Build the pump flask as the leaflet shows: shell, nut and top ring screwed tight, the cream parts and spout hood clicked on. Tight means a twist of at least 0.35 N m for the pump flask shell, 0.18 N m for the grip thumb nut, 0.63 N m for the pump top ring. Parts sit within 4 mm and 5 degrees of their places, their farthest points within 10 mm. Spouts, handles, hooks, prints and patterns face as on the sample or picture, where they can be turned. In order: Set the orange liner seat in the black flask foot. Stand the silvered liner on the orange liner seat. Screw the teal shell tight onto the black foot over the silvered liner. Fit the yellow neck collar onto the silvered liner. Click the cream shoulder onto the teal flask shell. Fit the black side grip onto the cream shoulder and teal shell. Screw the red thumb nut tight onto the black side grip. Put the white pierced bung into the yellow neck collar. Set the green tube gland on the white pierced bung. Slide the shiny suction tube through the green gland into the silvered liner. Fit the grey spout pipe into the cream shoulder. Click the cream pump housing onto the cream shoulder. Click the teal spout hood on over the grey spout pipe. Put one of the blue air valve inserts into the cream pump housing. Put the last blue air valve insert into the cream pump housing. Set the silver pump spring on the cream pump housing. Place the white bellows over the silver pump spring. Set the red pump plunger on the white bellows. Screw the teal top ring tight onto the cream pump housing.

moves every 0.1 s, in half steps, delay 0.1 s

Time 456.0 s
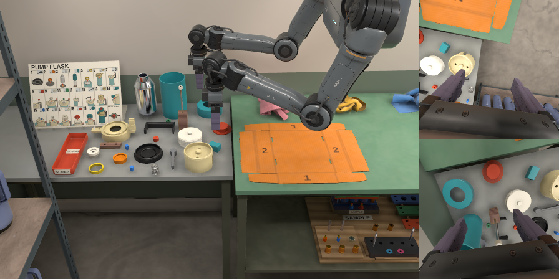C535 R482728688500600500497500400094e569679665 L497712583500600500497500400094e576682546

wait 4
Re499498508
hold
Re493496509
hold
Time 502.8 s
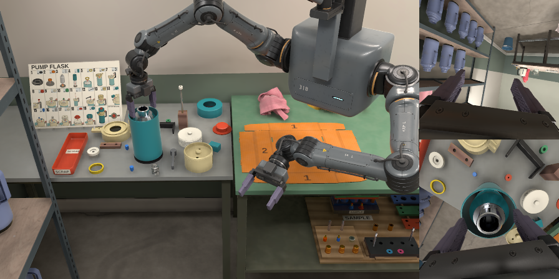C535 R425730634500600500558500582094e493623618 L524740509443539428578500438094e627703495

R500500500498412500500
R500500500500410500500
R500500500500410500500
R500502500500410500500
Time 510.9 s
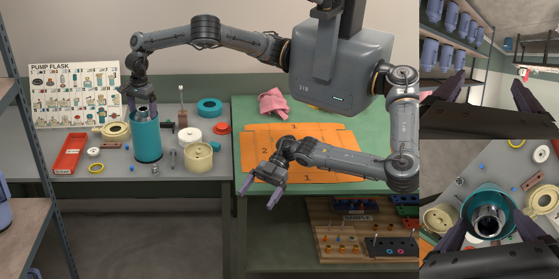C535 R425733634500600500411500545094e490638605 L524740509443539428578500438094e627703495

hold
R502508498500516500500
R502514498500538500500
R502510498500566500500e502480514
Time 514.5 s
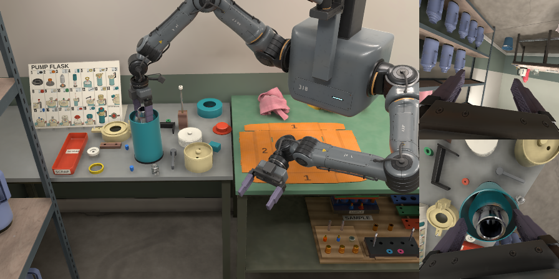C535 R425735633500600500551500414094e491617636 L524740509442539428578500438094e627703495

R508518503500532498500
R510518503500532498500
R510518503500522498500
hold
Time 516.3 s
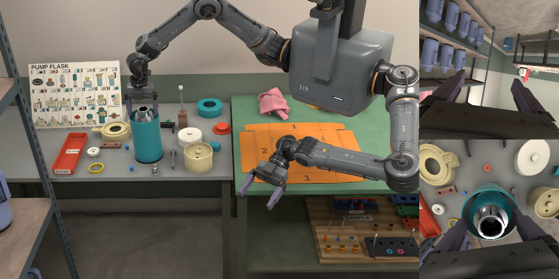C535 R425733634500600501600500495094e492620626 L524740509442539428578500438094e627703495

hold
R506514499
R512524498498504500500
R510520497500516500500
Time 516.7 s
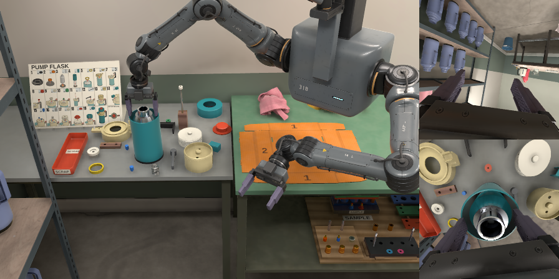C535 R425735634500600500600500494094e492620625 L524739509442539428578500438094e627703495

R512520498500530500500
R510520497498536500500
R508520501498534500500
R508520501500522500500
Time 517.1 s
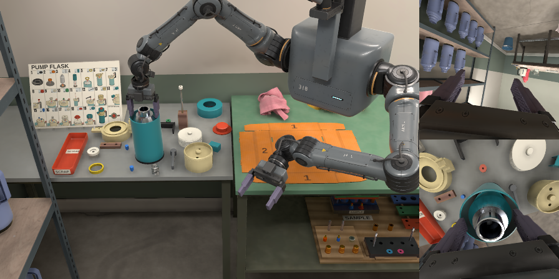C535 R426735633500600500597501476094e492619627 L524740509442539428578500438094e627703495

hold
hold
R506506501500502500500
R504490500500500500500
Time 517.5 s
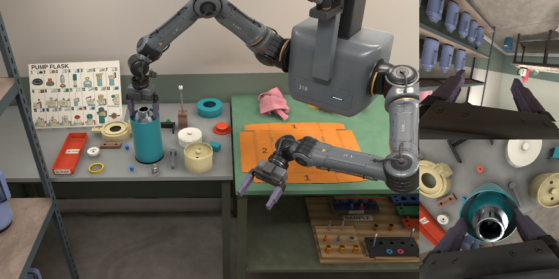C535 R426735633500600500596501472094e492619627 L524740509442539428578500438094e627703495

R500466500498494500500
R494446501498490500500
R494450501500490500500
R496466500500492500500
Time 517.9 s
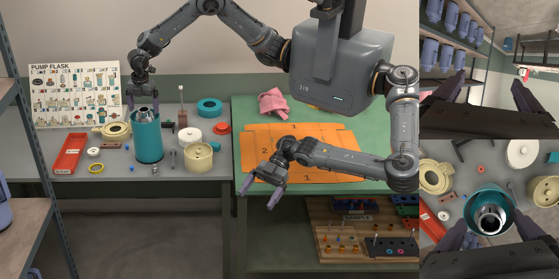C535 R426727633500600500597500477094e496615628 L524740509442539428578500437094e627703495

R498484500
hold
R500500500
hold
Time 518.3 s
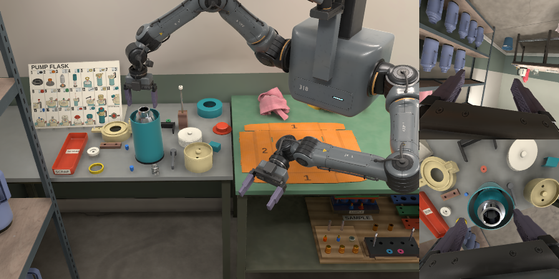C535 R425723633500600500598500480094e497614628 L524740509442539428578500438094e627703495

hold
hold
B500500505
B500500518
B500500536
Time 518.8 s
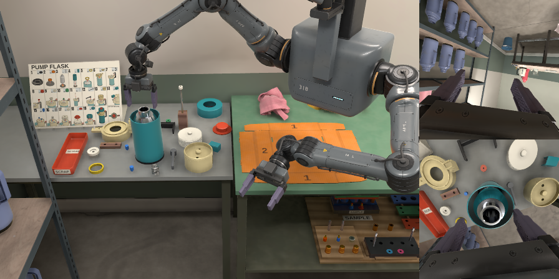C535 R425723629500600500598500482094e496614626 L527740507444539427580500439094e630703495

B500500550
B500500558
B500501557
B500501549
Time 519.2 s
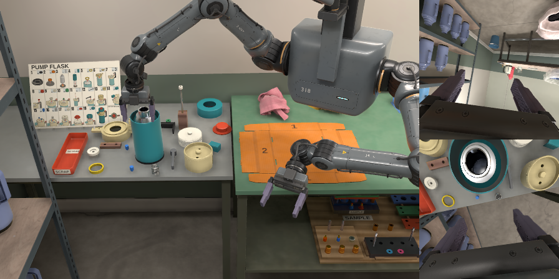C535 R426723598500600500600500499094e497614607 L547740495457539418589500453094e651703501

B500500534
B500499516
hold
hold
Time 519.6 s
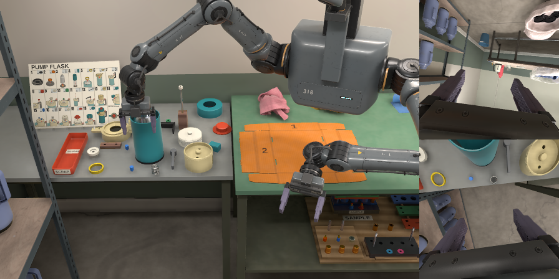C535 R428723587500600500600500505094e498614600 L555740491462539416591500459094e658703504

hold
hold
hold
hold
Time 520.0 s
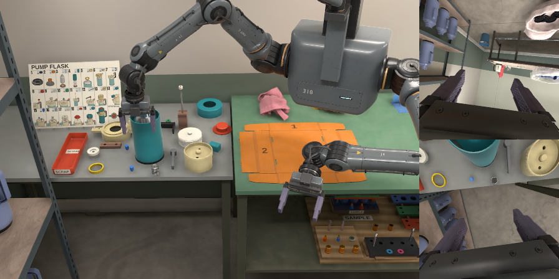C535 R428723587500600500600500505094e498614600 L555740492462539416591500459094e658703504

R491508505502494502485
R481520510501486506500
R468534514503478510500
R455546519506470513500
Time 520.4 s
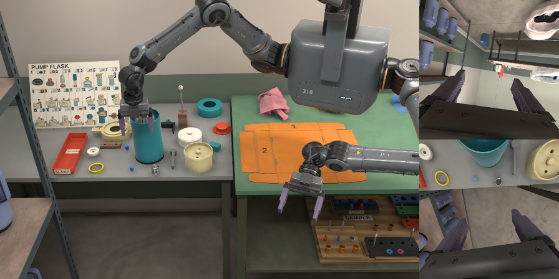C535 R423728589495600501599504515079e496618598 L555740492463539416591500459094e658703504

R445554523508462515500
R438560529510458517500
R436564530512456518500
R436566528514456518500
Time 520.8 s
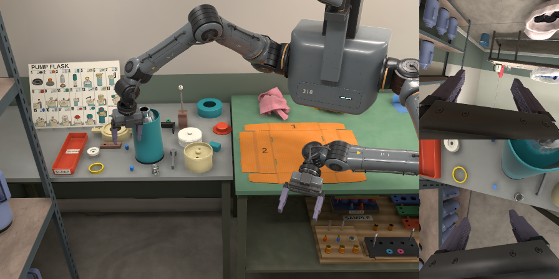C535 R410741595483598505588513545079e489630591 L555740492463539416591500459094e658703504

R436564528516456518500
R436564528518456518500
R436564528520456517500
R436564528520458517500
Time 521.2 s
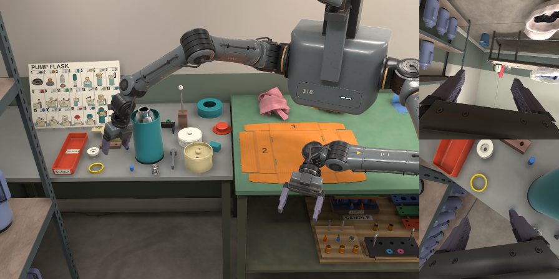C535 R396755601468594510565514574079e482648586 L555740492463539416591500459094e658703504

R436562528522458517500
R436560528522460515500
R445554523521466513500
R453546520519472510500
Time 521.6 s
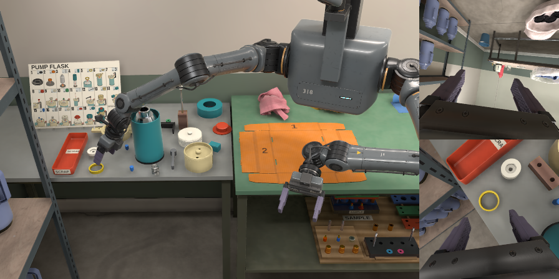C535 R382769608455588514539506592079e477667585 L555740492462539416591500459094e658703504

R466534514513480508500
R479522509509486505500
R490510503
hold
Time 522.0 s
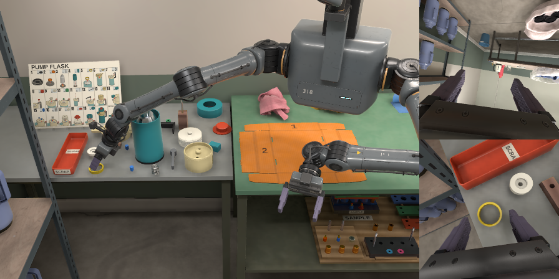C535 R377774610450585515528500596079e476676587 L555740492462539416591500459094e658703504

hold
hold
R496508501
R489518505
R485526506
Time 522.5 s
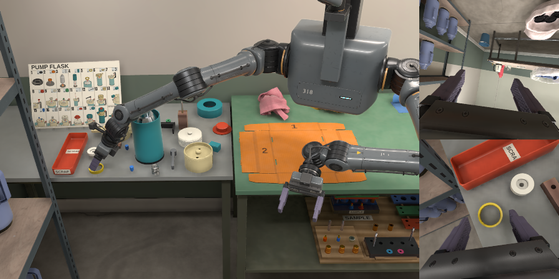C535 R376775610450585515529500596079e475677588 L555740491462539416591500459094e658703504

R483528506
R485524504
R489518505
R494510501
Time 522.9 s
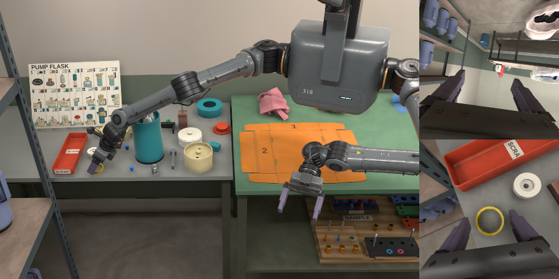C535 R373781611450585515529500596079e473682592 L555740492462539416591500459094e658703504

hold
hold
R500500500
R500500500500500502478
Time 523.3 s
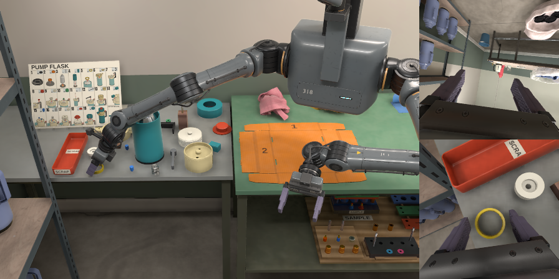C535 R372782611449585515529500596079e472684593 L555740492463539416591500459094e658703504

hold
hold
hold
hold
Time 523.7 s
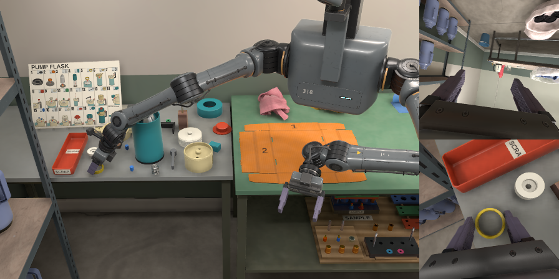C535 R372782611449585515529500596059e473684593 L555740492463539416591500459094e658703504

hold
R500498500
R502484500
R506466503
R517444508500502500500
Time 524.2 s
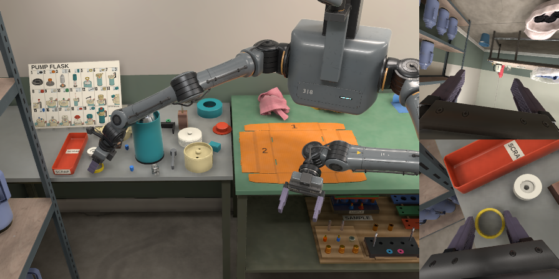C535 R373778612449585515529500596059e473680591 L555740492463539416591500459094e658703504

R533426514500506498500
R544410518500508498500
R552402523500510500500
R553398525500510500500
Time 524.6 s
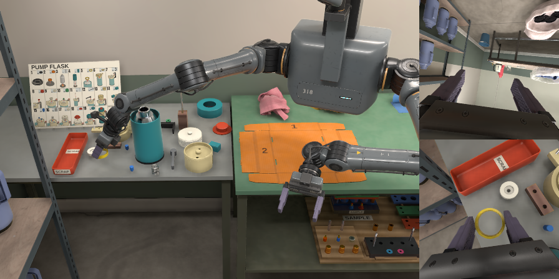C535 R382759615450585518534501594059e480663583 L555740491463539416591500459094e658703504

R555398525500510498500
R557400525502510498500
R559404526502510500500
R565406528500510500500
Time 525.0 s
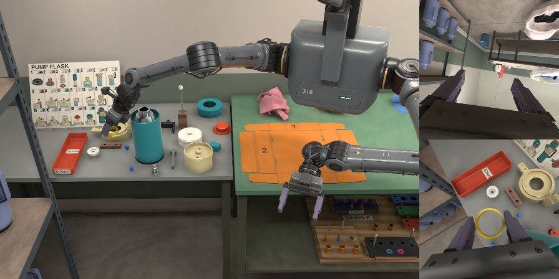C535 R395737621451585521541500591059e491646577 L555740492463539416591500459094e658703504

R569408531500510498500
R576422534500512498500
R584438537500512498500
R586470535502510498500
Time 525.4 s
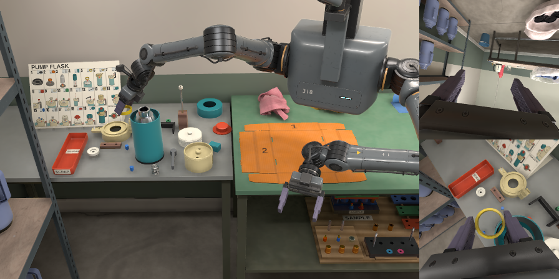C535 R412719628453585525548501588059e504633574 L555740492463539416591500459094e658703504

R577498532502508498500
R554514523500506498500
R529520514500504500500
R511514505
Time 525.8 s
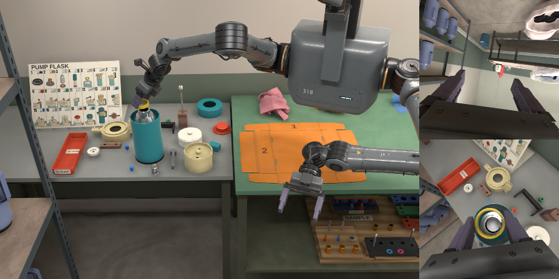C535 R424721634455585527552500585059e510632571 L555740492463539416591500459094e658703504

hold
hold
hold
R500512498
R502526496
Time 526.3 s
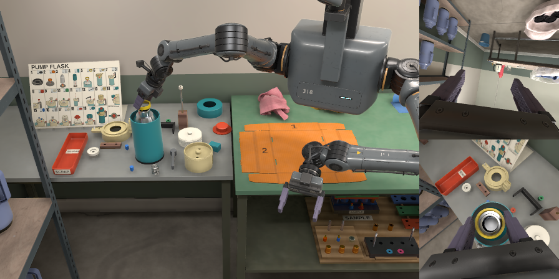C535 R425721634455585528552500585059e510633570 L555740492462539416591500459094e658703504

R502530496
R500528498
R502528500e490508501
R502524500
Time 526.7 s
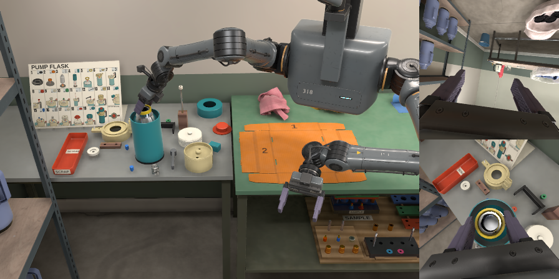C535 R425728633455585528552500585059e508636569 L555740492462539416591500459094e658703504

R502514500
R502508500500500498500
hold
R502504500
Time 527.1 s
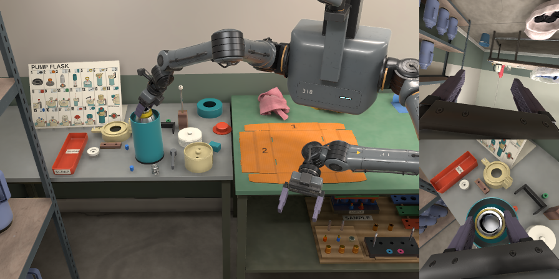C535 R425730633455585528552500585059e507637569 L555740492462539416591500459094e658703504

R500500500500500500500
hold
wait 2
R500500500500500500509
hold
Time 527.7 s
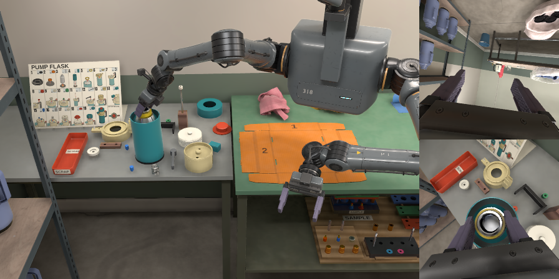C535 R425729633455585528552500585059e507637569 L555740492462539416591500459094e658703504

hold
hold
hold
R506492497
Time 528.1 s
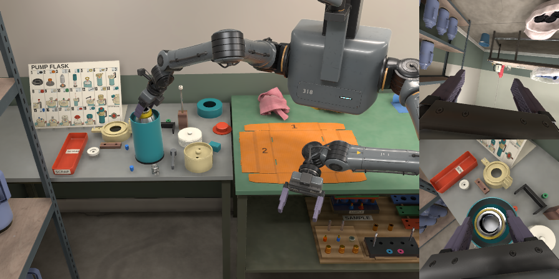C535 R425730633455585528552500585068e507637569 L555740492462539416591500459094e658703504

R511480495
R502468502498500498500
R488460515497500494500
R463472538493500489500
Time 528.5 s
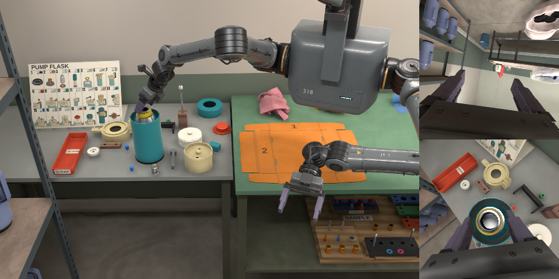C535 R425723634457586527552500585068e508632572 L555740491463539416591500459094e658703504

R438492559492500487500
R431518568492500487500
R436540565492500487500
R440556559492500487500
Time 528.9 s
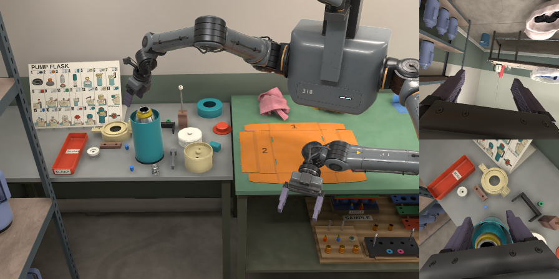C535 R411726648466592521552500585068e488633589 L555740492462539416591500459094e658703504

R443564555492500487500e420532593
R445568554492500487500
R447570552491500489500
R449572550491500489500
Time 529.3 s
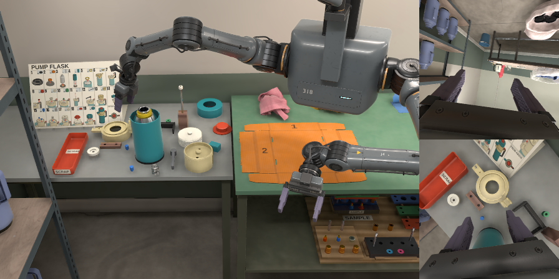C535 R398741660476596515552500585068e472642610 L555740492462539416591500459094e658703504

R450572548491500489500
R454566543493498489500
R461556535495498491500
R473540525495500495500
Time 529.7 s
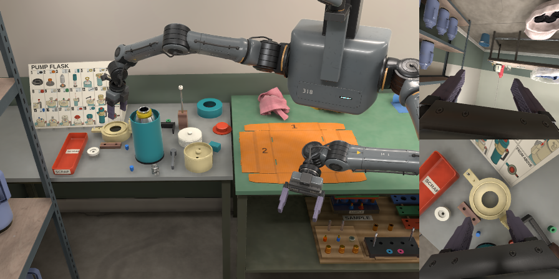C535 R388756670485598510552499586068e463657632 L555740492462539416591500459094e658703504

R482526516496500498500
R491514507
hold
hold
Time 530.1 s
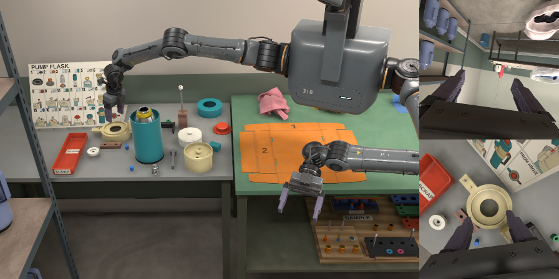C535 R386759672486599508552500586068e462661638 L555740492462539416591500459094e658703504

hold
R498512502500502500497
R498526502
R498536504
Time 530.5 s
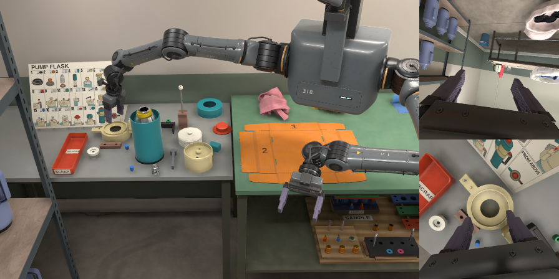C535 R386762672486599509552500585068e462663639 L555740492462539416591500459094e658703504

R496538503
R496540503
R494540503
R494534503
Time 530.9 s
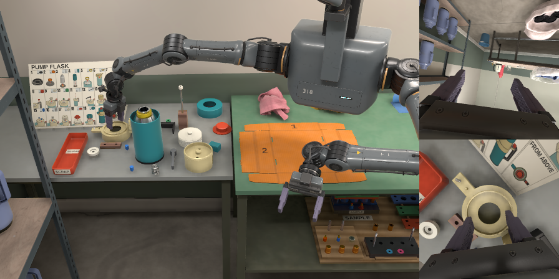C535 R385771673487599508552500585065e462670642 L555740492463539416591500459094e658703504

R496526501
R498514500
hold
hold
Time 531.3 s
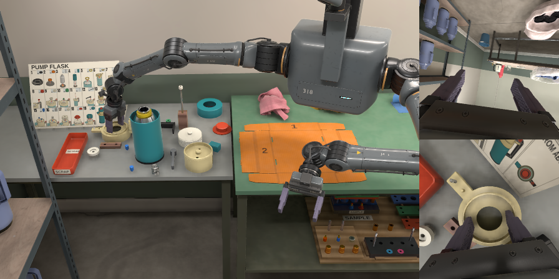C535 R384775673486599508552500585065e462673644 L555740492462539416591500459094e658703504

hold
R500500500500498500520
hold
R500500502500498500500
hold
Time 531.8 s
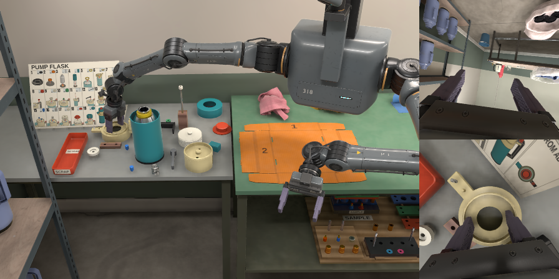C535 R384775673486599508551500586065e462673644 L555740492462539416591500459094e658703504

hold
hold
R500500498500502500500
R500498498
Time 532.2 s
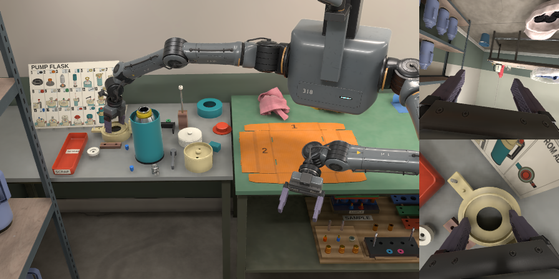C535 R384775673486599508552500586079e462673644 L555740492462539416591500459094e658703504

R502484498
R502468498500494500500
R505452493500478500500
R513442490500464500500
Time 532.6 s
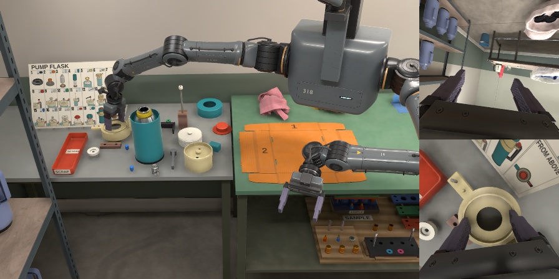C535 R385768673485599507545500589079e462668641 L555740492462539416591500459094e658703504

R520432486500452500500
R522426485500444498500
R522422483500440498500
R520422482500440500500
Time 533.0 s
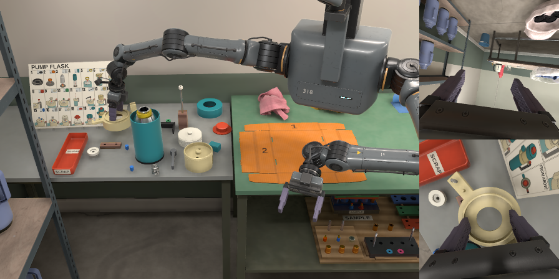C535 R390752669484599501505500600079e463658633 L555740492462539416591500459094e658703504

R520424482500440500500
R523426481500440498500
R525426479500438498500e511462491
R525428477500438500500e516448498
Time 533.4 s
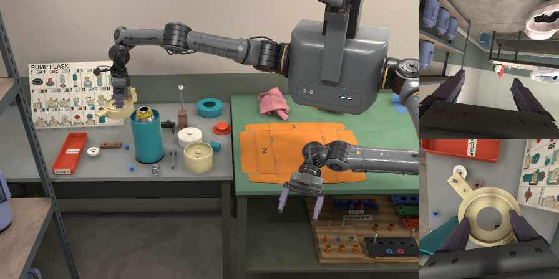C535 R395735665485599494459500591079e465650629 L555740492462539416591500459094e658703504

R526432473500438500500e522440503
R528436471500438498500e526438505
R532440468500436498500e528440501
R535444464500434500500e531442498
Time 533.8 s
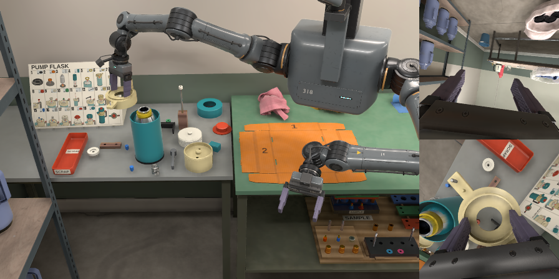C535 R401720658490599488421500561079e471636629 L555740492462539416591500459094e658703504

R539452461500434500500e533446492
R544462455500436500500e534450484
R549474450500436500500e532458472
R553486446500438498500e529466461
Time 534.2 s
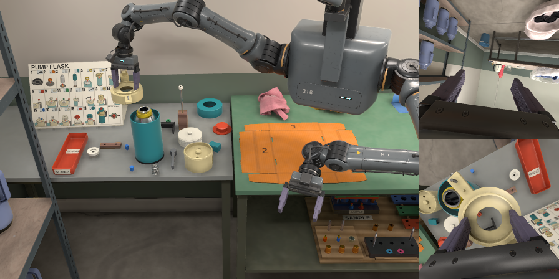C535 R411711648497599484401499515079e478625624 L555740492463539416591500459094e658703504

R556496442500438498500e530472455
R555502444500440500500e530480449
R548508452500446500500e521494448
R537512460500452500500e515498462
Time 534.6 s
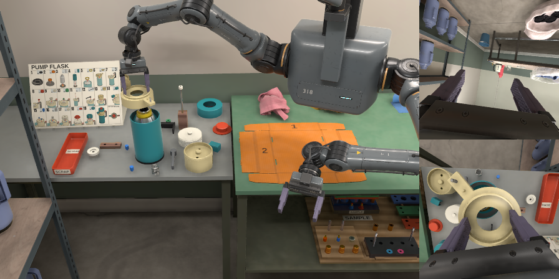C535 R423712636504599485404499470079e484621613 L555740492463539416591500459094e658703504

R523514475500464500500e510496481
R512512487500478498500e503500492
R504506497500490498500e498502498
hold
